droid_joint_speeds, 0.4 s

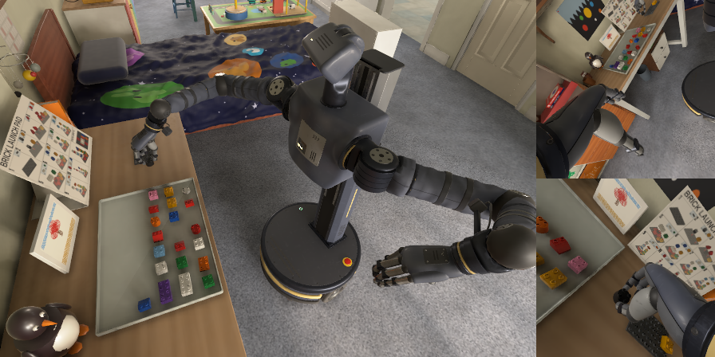R joints 49 68 -44 97 62 -63 24, 578 -413 86, 0 0 -100, 100 1 0, 14, tips 15 27 124, 15 66 125, 6 45 63, -10 42 56, -22 42 51. L joints 91 126 -60 115 132 -92 -44, 222 470 284, 0 0 -100, -71 70 0, 96, tips 15 12 123, 21 -106 124, 4 -106 125, -13 -107 122, -28 -104 102. Torso joints 542. Base. Camera 635 535 902, -37 -56 -74, -84 54 2

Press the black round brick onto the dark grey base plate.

[-0.10, 0.20, 0.13, -0.57, 0.54, 0.24, -0.82, 0.99, 0.000, 0.000, 0.000, 0.000, 0.000, 0.000, 0.000, 0.000, 0.000, 0.000, 0.000, 0.000, 0.000, 0.000, 0.000, 0.00, 0.00, 0.00, 0.00, 0.00, 0.00, 0.00, 0.00, 0.000, 0.000, 0.000, 0.000, 0.000, 0.000, 0.000, 0.000, 0.000, 0.000, 0.000, 0.000, 0.000, 0.000, 0.000, 0.000, 0.000, 0.000, 0.000]
